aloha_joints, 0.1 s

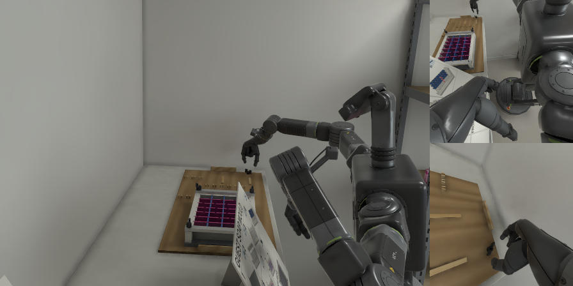R joints 127 76 -123 64 85 -55 22, 521 -670 67, 0 1 -100, 85 -52 -1, 30, tips 15 16 124, 15 78 125, 6 44 74, -10 40 66, -22 39 60. L joints 77 84 -31 131 147 -102 10, 177 261 201, -58 5 -82, -35 89 30, 96, tips 15 12 123, 21 -106 124, 4 -106 125, -13 -107 122, -28 -104 102. Torso joints 211. Base. Camera 201 1240 659, 24 -94 -25, -97 -26 4
[1.344, 1.460, -0.545, 2.282, 2.562, -1.773, 0.180, 1.00, 0.015, 0.012, 0.123, 0.021, -0.106, 0.124, 0.004, -0.106, 0.125, -0.013, -0.107, 0.122, -0.028, -0.104, 0.102, 2.211, 1.320, -2.145, 1.113, 1.490, -0.955, 0.382, 0.31, 0.015, 0.016, 0.124, 0.015, 0.078, 0.125, 0.006, 0.044, 0.074, -0.010, 0.040, 0.066, -0.022, 0.039, 0.060, 0.211, 0.000, 0.000, 0.000]

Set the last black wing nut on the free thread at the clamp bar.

[1.344, 1.461, -0.545, 2.282, 2.563, -1.774, 0.180, 1.00, 0.015, 0.012, 0.123, 0.021, -0.106, 0.124, 0.004, -0.106, 0.125, -0.013, -0.107, 0.122, -0.028, -0.104, 0.102, 2.192, 1.319, -2.147, 1.114, 1.486, -0.933, 0.388, 0.31, 0.015, 0.016, 0.124, 0.015, 0.078, 0.125, 0.006, 0.044, 0.074, -0.010, 0.040, 0.066, -0.022, 0.039, 0.060, 0.211, 0.000, 0.000, 0.000]
